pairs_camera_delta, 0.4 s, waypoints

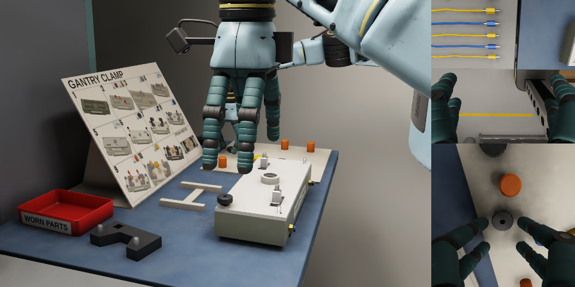R 38 10 1284, 0 97 26, 87 12 -47, 35, tips 18 -26 131, 19 26 131, -19 25 131, -19 -26 131. L 33 -1 503, 0 96 26, 33 -25 91, 112, tips 19 66 131, 19 -66 131, -19 -66 131, -19 66 131. Base. Camera 370, 0 -96 -26

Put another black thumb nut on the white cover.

R: position x=+0 y=+4 z=+1 rotation rx=+0.5 ry=-0.1 rz=+0.2 grip=-14 thumb thumb_x=+0 thumb_y=+7 thumb_z=+0 index index_x=+0 index_y=-7 index_z=+0 middle middle_x=+0 middle_y=-7 middle_z=+0 ring ring_x=+0 ring_y=+7 ring_z=+0 | L: position x=+0 y=+0 z=+0 | base forward=+0 left=+0 turn_left=+0.0
